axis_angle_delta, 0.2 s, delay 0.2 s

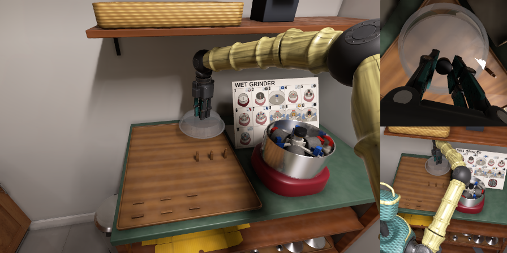R 879 60 138, 1 -1 -100, -68 -73 0, 28. Base. Head 8 34. Camera 139 12 568, 82 11 -56, 14 -99 0

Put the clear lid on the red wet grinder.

position: -9.2 -3.1 3.2; rotation: -0.11 0.97 -0.21 0.2; gripper: 0.0
base: 0.0 0.0 0.0
head: -0.1 0.0
